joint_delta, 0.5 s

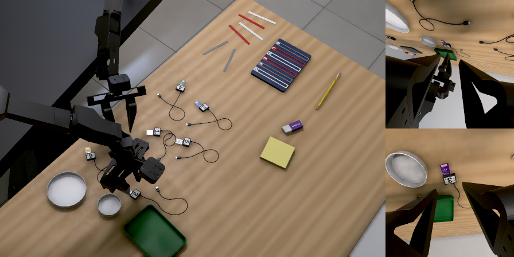R joints 33 32 85 -11 52 40, 511 -212 51, 25 -1 -97, 3 100 -1, 42. L joints 64 43 70 -48 23 62, 411 -109 95, 59 -54 -61, 65 76 -5, 31. Camera 875 -709 1279, -22 50 -84, 86 51 7

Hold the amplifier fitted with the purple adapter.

R494544489501465515500 L500500500498499500500
